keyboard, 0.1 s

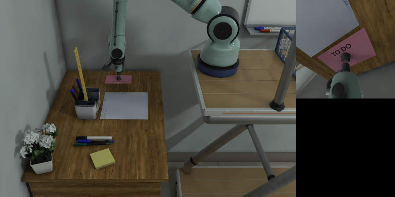R -139 812 1286, -1 100 0, -94 0 34, 0. Camera 868, 0 59 81, 100 -1 0

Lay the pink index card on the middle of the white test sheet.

> d10 f1 s20
